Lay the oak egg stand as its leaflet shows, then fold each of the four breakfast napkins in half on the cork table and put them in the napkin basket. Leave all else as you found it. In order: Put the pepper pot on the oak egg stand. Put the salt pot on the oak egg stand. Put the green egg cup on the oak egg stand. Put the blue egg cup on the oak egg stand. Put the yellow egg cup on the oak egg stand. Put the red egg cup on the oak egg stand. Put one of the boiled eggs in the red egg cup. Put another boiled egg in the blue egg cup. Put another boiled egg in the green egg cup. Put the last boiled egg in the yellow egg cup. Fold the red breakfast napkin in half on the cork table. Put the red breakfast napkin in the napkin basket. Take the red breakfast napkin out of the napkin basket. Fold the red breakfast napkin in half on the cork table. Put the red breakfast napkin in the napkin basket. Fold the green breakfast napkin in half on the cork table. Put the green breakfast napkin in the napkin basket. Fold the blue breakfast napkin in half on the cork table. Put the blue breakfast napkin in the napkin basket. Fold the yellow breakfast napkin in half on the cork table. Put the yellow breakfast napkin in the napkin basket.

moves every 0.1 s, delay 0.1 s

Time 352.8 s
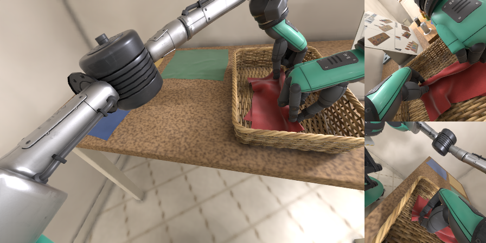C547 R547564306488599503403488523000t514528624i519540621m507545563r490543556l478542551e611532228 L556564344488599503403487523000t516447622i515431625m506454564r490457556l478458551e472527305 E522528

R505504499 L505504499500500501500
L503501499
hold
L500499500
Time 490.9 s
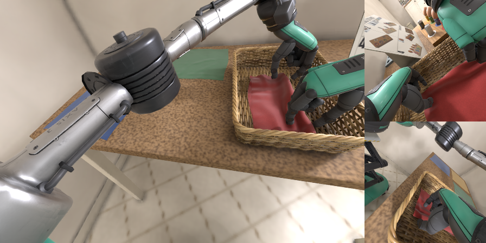C547 R553565303495600502403495523021t515522624i515572626m506543574r490540566l478540559e613528225 L563565345495600501403495523021t515478624i515428625m507457574r490460566l479461559e478526301 E522528

L500499500
hold
hold
R499494500 L499494500
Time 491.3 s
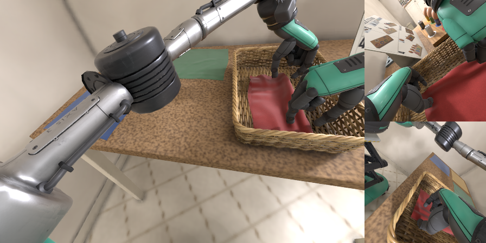C547 R553564303495600501403495523021t515522624i515572626m506543574r490540566l478540559e613528225 L563564345495600501403495523021t515478624i515428625m507457574r490460566l479461559e479526301 E522528

R498487500 L498487500500500499500e497491501
R497480500499500498500e497488505 L497478500500500498500
R495474501499500497500e496484506 L495472501499500498500
R489471503499500497500 L488470504499500497500
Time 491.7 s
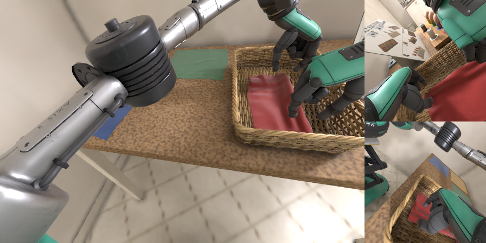C547 R553558304497600501403497523021t515522624i515572626m506543574r490540566l478540559e612525226 L562558345497600501403496523021t515478624i515428625m507457574r490460566l479461559e477523302 E522528

R483471507500500498500 L480472508500500497500
R474478511500499498500 L471479513
R468487514 L466488515501500499500
R465494516e483491524 L463495516502500499500
